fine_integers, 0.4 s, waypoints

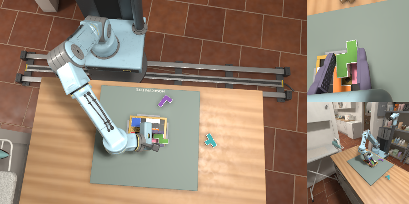R 587 341 78, -5 82 -57, 100 7 1, 38. Base. Camera 633 323 1028, -22 -2 -98, -8 100 -1
58684,34057,7808,-15719,-16999,-8308,3807,0,0,0

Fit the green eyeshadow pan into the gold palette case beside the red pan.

58140,26663,6394,-16241,-16586,-8513,2689,-2,3,1
